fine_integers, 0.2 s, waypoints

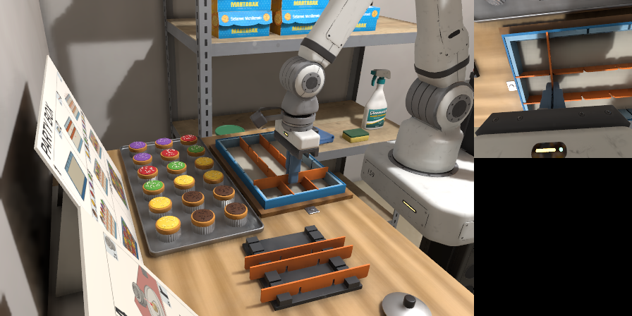R 430 31 812, 0 0 -100, 10 -99 0, 1. Base. Camera 760 723 1250, -25 -85 -46, -96 27 2
42985,3107,81192,-31372,-1609,16,129,0,0,0

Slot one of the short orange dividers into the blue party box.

42993,3107,80672,-31156,-1605,-54,29,2,-7,8
